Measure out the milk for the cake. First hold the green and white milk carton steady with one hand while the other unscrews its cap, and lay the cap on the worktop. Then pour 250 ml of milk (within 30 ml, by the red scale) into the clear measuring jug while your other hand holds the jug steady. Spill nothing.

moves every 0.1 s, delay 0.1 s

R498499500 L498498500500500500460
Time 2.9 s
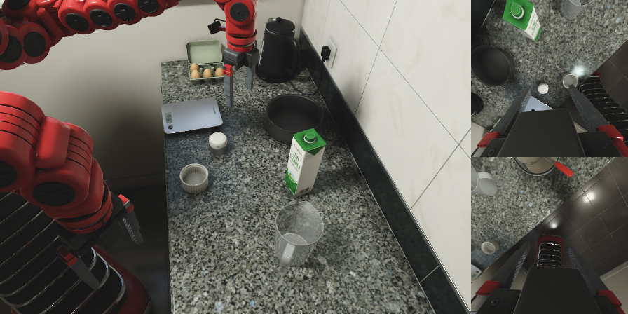C549 R453631309500600500442500418080e405569299 L504640426500600500442500418080e455575434

L503503493497502499460
L511511482493504498460
L520520467488507496470
L527527454485510494500
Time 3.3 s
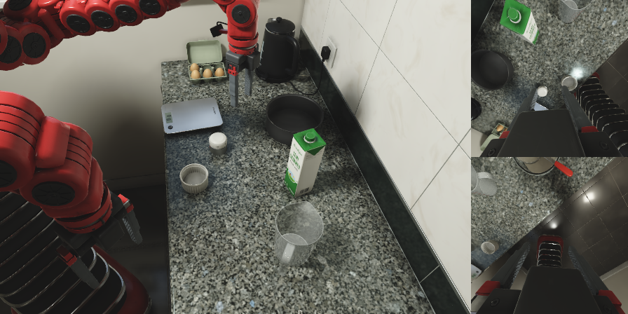C549 R452631309500600500442500419080e405569300 L507643422501600494439496421035e457578433

L528531444485513493500
R498499499 L527532438487515492500
L524530435489515492500
L520530434490515492500
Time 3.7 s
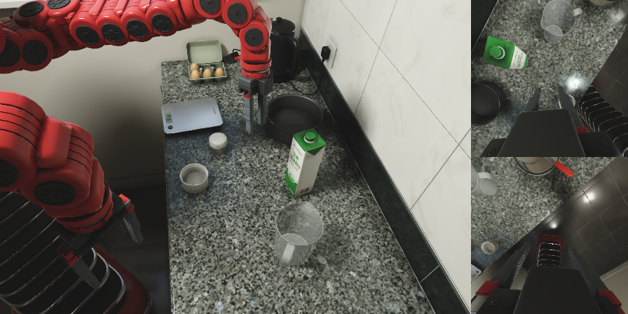C549 R453631309500600500442500418080e405569299 L516654403505597478427489432034e463587427

L519529433491515491500
L517529433492516490500
L517529433492515489500
L515530432492515489500
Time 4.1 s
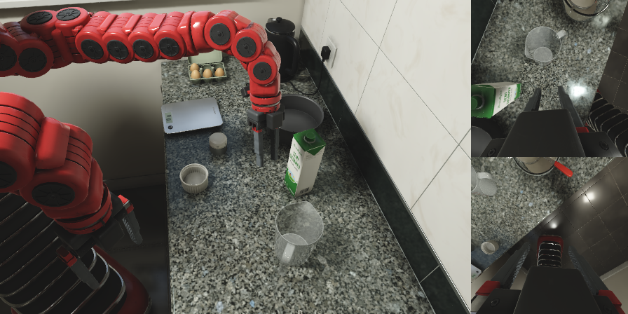C549 R453631309500600500442500419080e405569299 L522664382509594467416489447034e468596416

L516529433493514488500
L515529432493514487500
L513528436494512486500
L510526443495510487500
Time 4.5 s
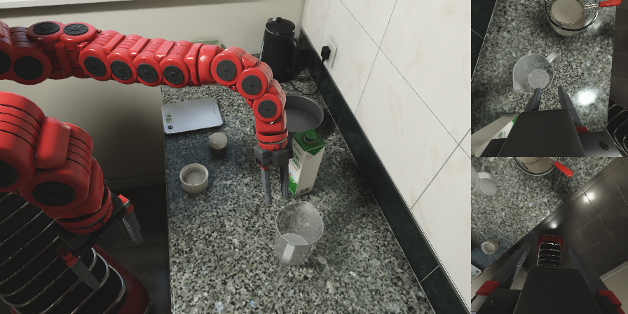C549 R453631309500600500442500419080e405569300 L528674360514590458408496462034e470605404

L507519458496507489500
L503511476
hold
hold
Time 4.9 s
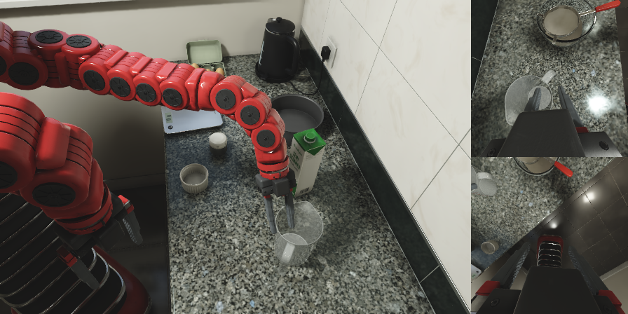C549 R453631309500600500442500419080e405569300 L530679350519587454405503468034e470611398

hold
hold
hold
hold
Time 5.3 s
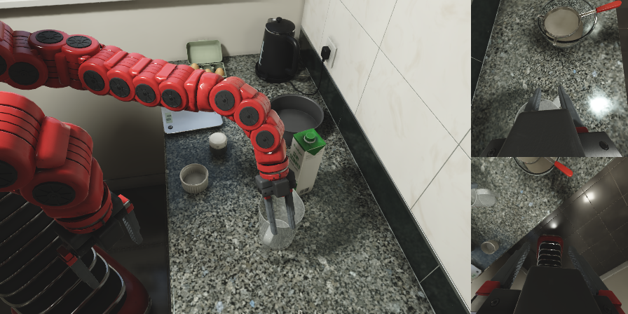C549 R453631309500600500442500419080e405569300 L530679350519587454406504468034e470611398

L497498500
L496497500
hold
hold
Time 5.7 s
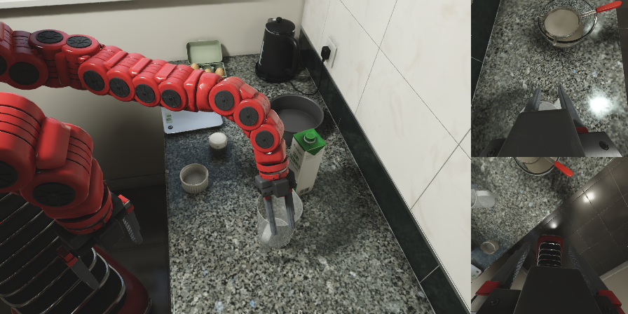C549 R453631309500600500442500418080e405569300 L530679350520587454406504467034e469611398

hold
L495495504504501500500
L491492509507502501500
L486492517512502503500e504472497
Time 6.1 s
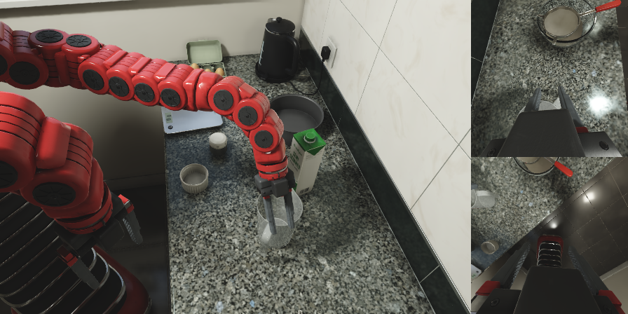C549 R453631309500600500442500418080e405569300 L529678351519588456405505468034e469609398

L481495523515502504500e502467496
Re503500500 L478498527517501506500e502464492
L476499530518500506500e500467490
L476503528517499506500
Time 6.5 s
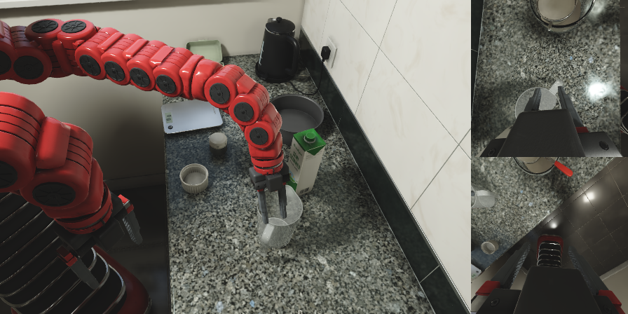C549 R453631309500600500442500419080e405569300 L523677358514595472405505470034e469599397

L479507525515499506500e500487489
L484506517e501497491
L491503508e502503495
hold
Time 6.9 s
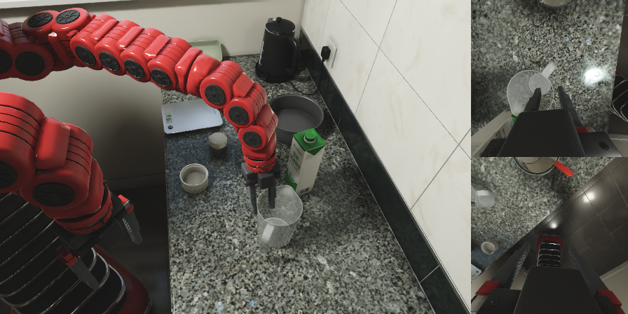C549 R453631309500600500442500418080e405569300 L518680365510598484405504470034e468595396

hold
hold
hold
L498506500501498500500
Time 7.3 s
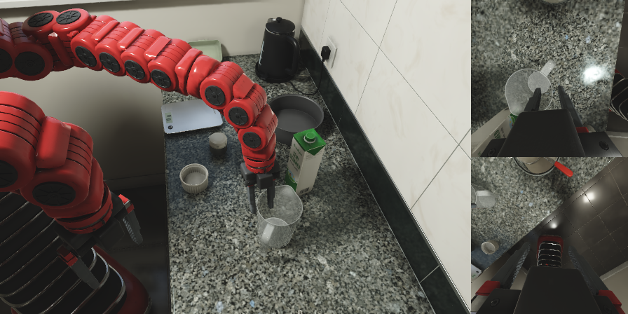C549 R453631309500600500442500419080e405568300 L518680365509598484405504470034e468595395

L498515501501497500500
L497524501
L497527500
L498527500
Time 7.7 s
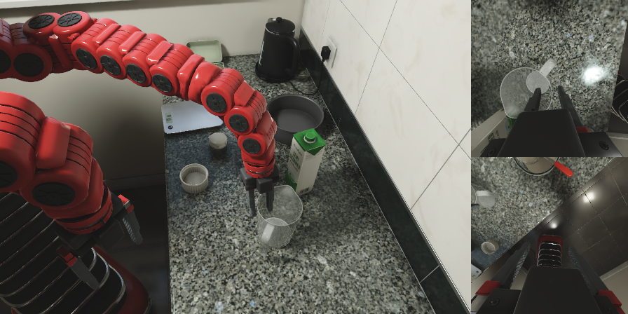C549 R453631309500600500442500419080e405568300 L518686365509599485405504468034e469599394

L498525500
L498520501
L497515500
L497508500
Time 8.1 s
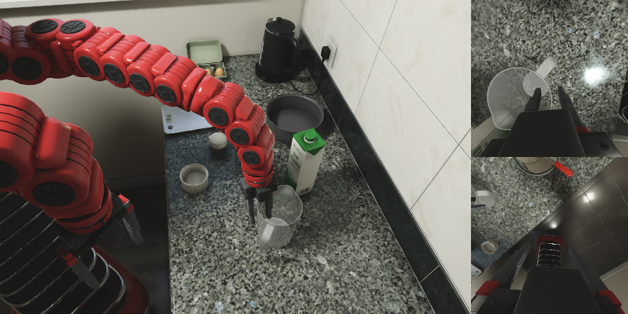C549 R453631309500600500442500419080e405568300 L518694365509599485405504468034e469604393

L498503500
hold
L499498500500499499493
hold
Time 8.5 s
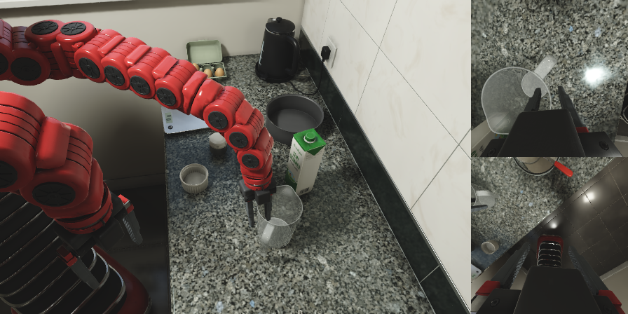C549 R453631309500600500442500419080e405568300 L518695365509598485405504468030e469605393

L499498500500500500493
L499498500500500500493
L498498500500500500493
L498498500500500500493
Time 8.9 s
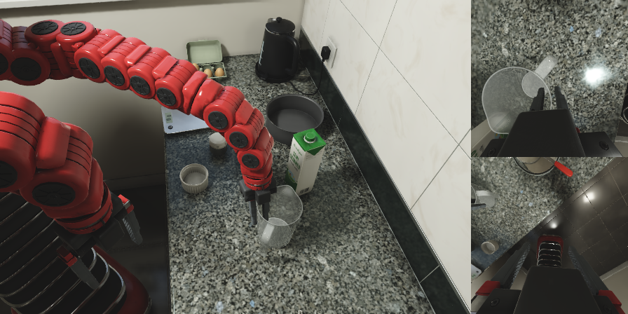C549 R453631309500600500442500419080e405568300 L518695365509598485406504467016e469605393

L498498500500500500493
hold
L498498500500500500497
hold
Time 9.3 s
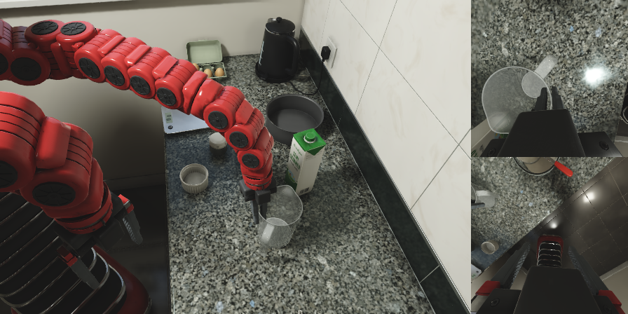C549 R453631309500600500442500419080e405568300 L518695366510599486406504467005e469605393

L498499499500500500497
L498499499
hold
hold
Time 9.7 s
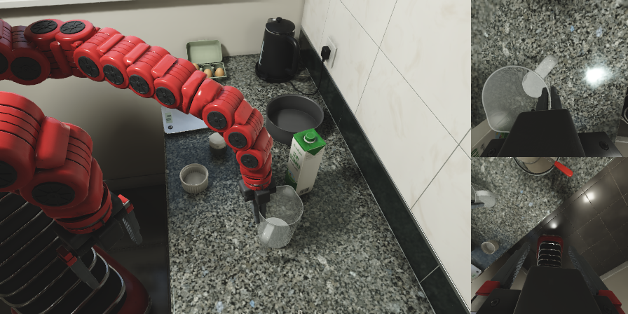C549 R452631309500600500442500419080e405568300 L518695366510598486406505467005e469604393

L498491499
L498484499499501501500
L497476497499506500500
L495475495500511500500
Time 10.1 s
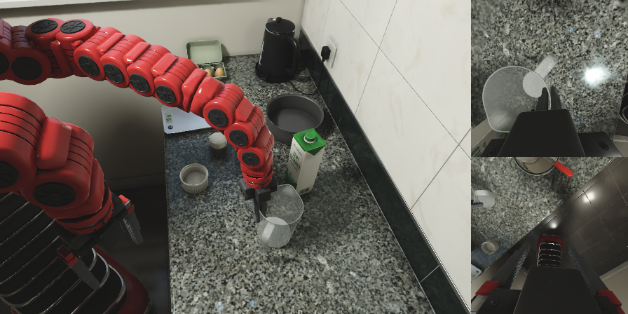C549 R453631309500600500442500418080e405568300 L518692365509598485405504468005e469602394

L492479493500517500500
L491486493500521500500
L491492492499524499500
L490496492500525499500
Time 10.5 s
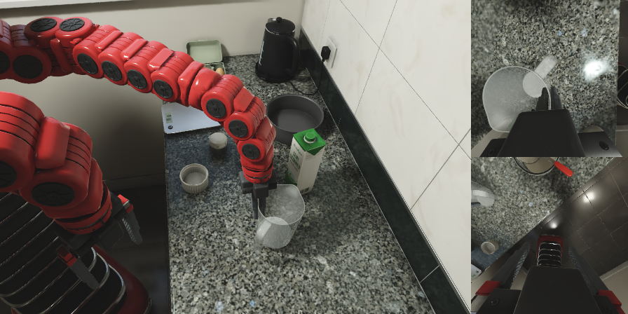C549 R453631309500600500442500419080e405568300 L516687363506598483401504489005e468602394

L489497492500524499500
L489497492500524499500
L488497492500524500500
L487497492500524500500
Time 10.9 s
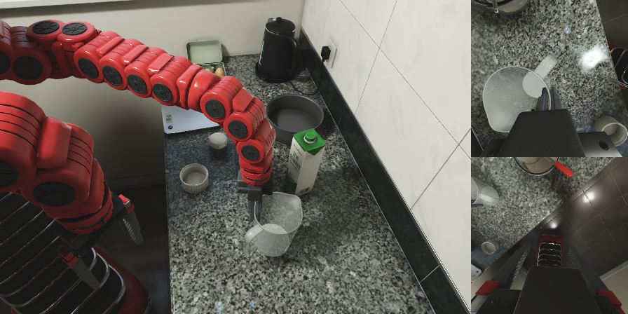C549 R453631309500600500442500419080e405568300 L513686361502598482401505517005e468604393

L488498493500522500500
L489498494500519500500
L492498497500513500500
hold
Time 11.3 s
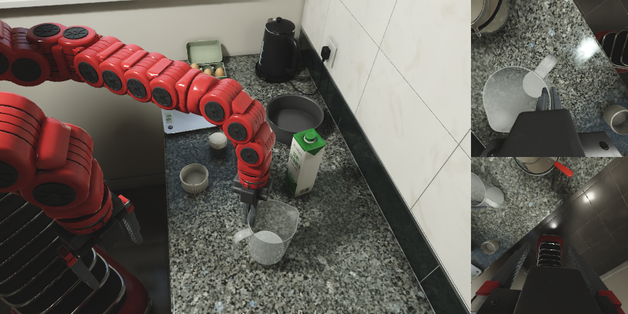C549 R453631309500600500442500418080e405568300 L509687359497598483408504538005e468605392

hold
hold
L499498500499500499500
hold
hold
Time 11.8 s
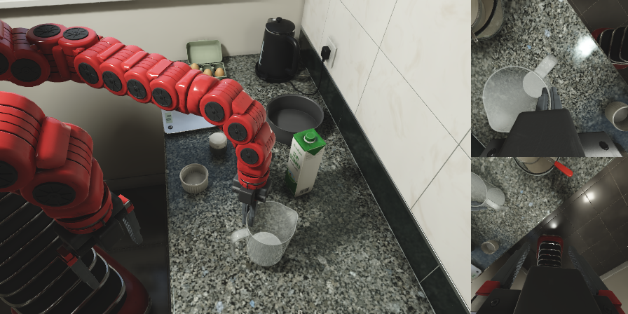C549 R453631309500600500442500419080e405568300 L509687359497598482409504540005e468605392

hold
L498504500
L498510500
L498516500501500499500
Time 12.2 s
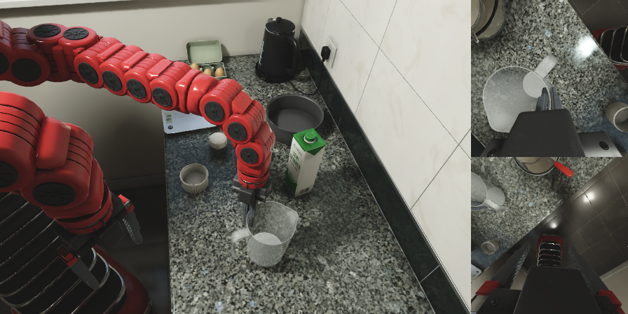C549 R453631309500600500442500419080e405568300 L509687359497598482408505540005e468606392

L498518500
L498516499
L498512500
L498506500500499499500
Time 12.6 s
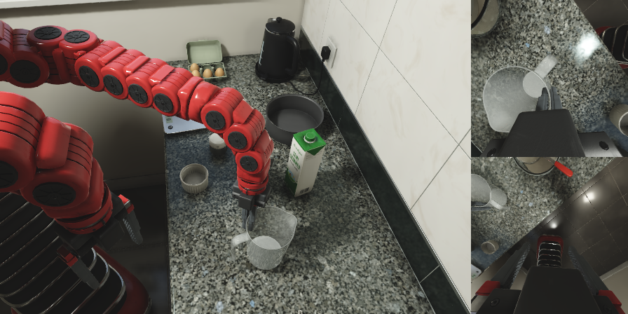C549 R453631309500600500442500418080e404568300 L510693358497598483409505540005e468609391

L498502500500499499529
hold
hold
hold
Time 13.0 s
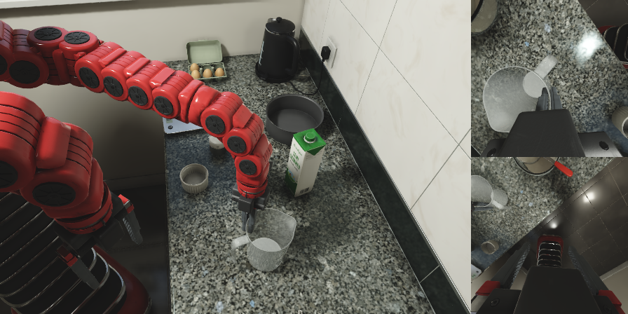C549 R453631309500600500442500419080e405568300 L510695358498598483408505539016e468610391

L498499500
hold
hold
hold
L498488500
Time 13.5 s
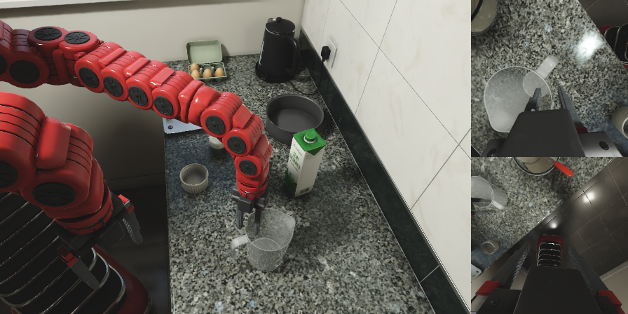C549 R453631309500600500442500418080e405568300 L510695358498598483408505539034e468610391

L498476500
L502459501499499500500
L507449502498495499500
L521452506493482497500
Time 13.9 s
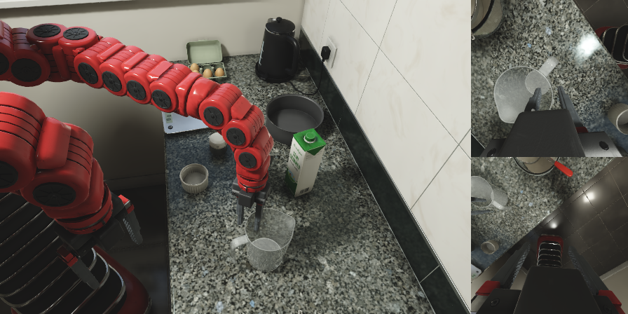C549 R453631309500600500442500418080e405568300 L511685359499598482408506538034e467604393

L534462509487469494500
L545475513483458490500
L550484516481454488540
L551488518481452485540
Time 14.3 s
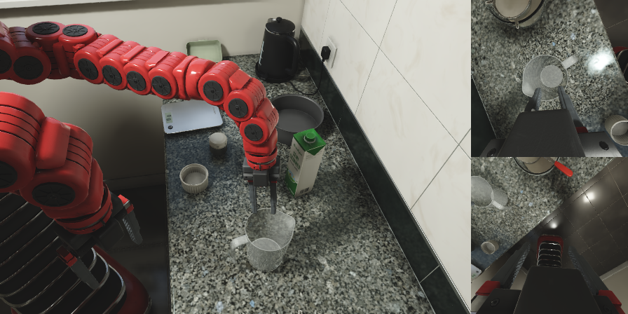C549 R453631309500600500442500418080e405568300 L523675363517594471401517499034e465605401

L546492518482454485540
L534494516486462487537e483513513
L522495512489473490500
L513497509492481492500
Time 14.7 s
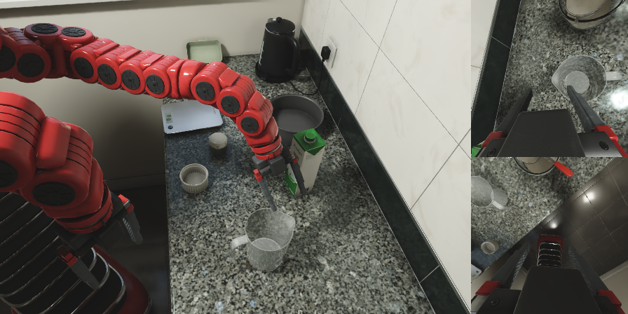C549 R453631309500600500442500419080e405568299 L536674368542585469415526454080e460610406

L510497507494485493500
L509496504495487494500e489514495
L509496505495487495500e488526487
L509498506495486495500e485537477
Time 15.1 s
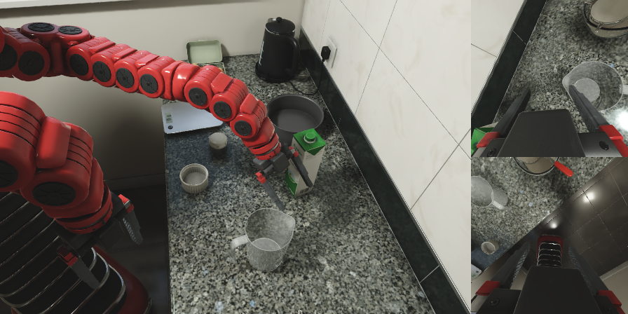C549 R453631309500600500442500418080e405568300 L540673369553580472425528440080e456613406

L513499512492478492500e481544468
L517503517489469490500e478546459
L515507520485461489500
L509512522484456489500
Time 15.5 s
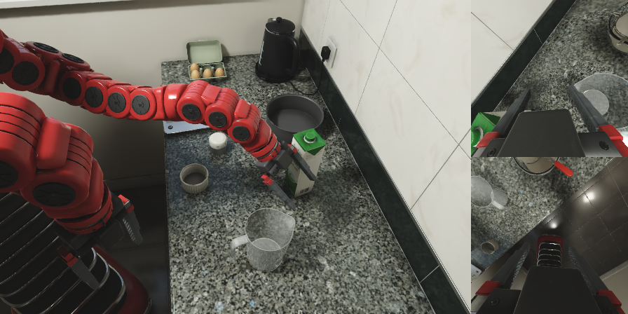C549 R453631309500600500442500419080e405569300 L545673374566572480448525418080e450627395

L498516526484452489500
L485519532485450490500
L480516545487452489500
L483509560491456486500
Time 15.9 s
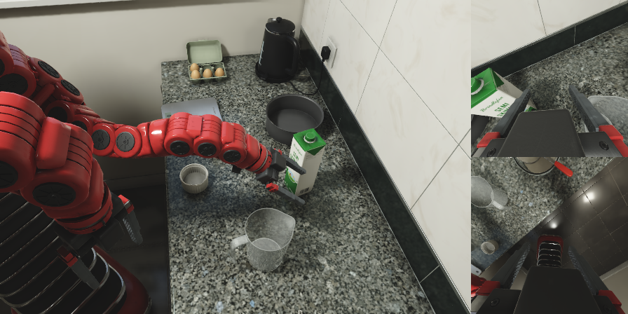C549 R453631309500600500442500418080e405568300 L544679384577564506499510400080e441641379

L490501568495463484500
L496496566497470484500
L498495550498480488500
L499496529
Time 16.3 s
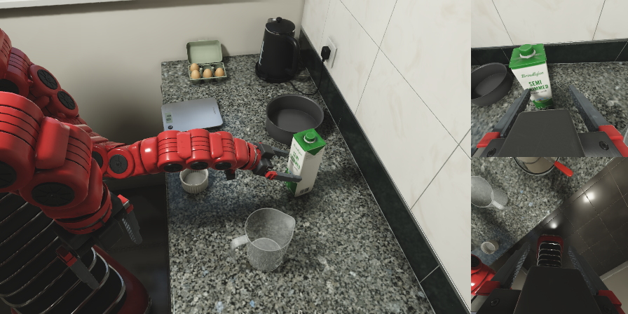C549 R453631309500600500442500419080e405569300 L541680404579553531535501406080e437650379

L499497512500495496500
hold
hold
hold
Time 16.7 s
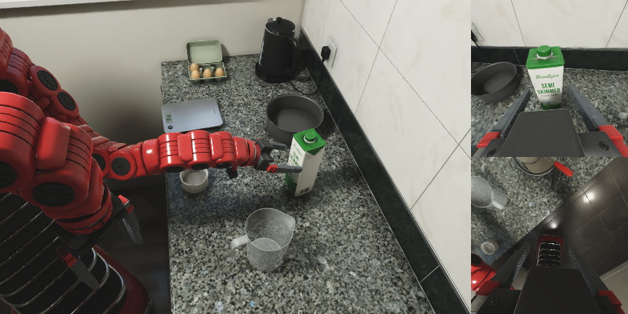C549 R453631308500600500442500419080e405569300 L542680407580550534539499408080e437652380

L507502506501500500500
L515507513
L525513518
L531517519
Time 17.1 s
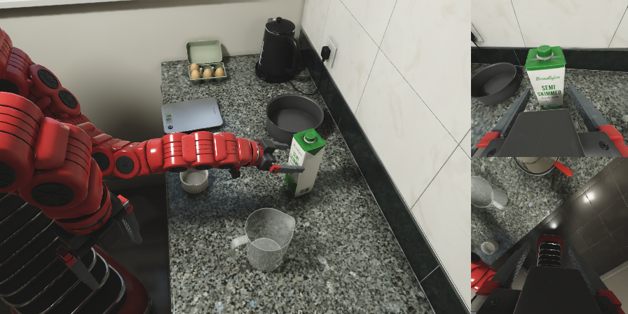C549 R452631309500600500442500418080e405569300 L546682410580549535540501408080e441652384

L531519517
L528516515
L522513512
L516508510
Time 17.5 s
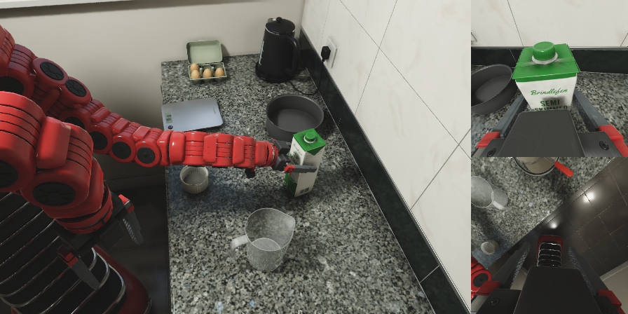C549 R453631309500600500442500419080e405569300 L556688415580549535540501408080e451650392

L508506507
L504500503
hold
L499499500500500501460
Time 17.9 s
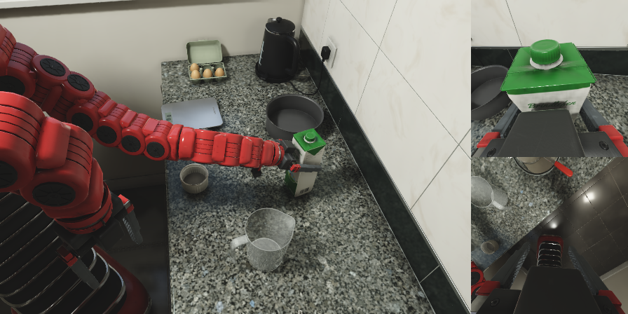C549 R453631309500600500442500419080e405569300 L559690416580550535540500408080e454648395

L498499500500500500460
L498498499500500500460
hold
L498498500500500500460
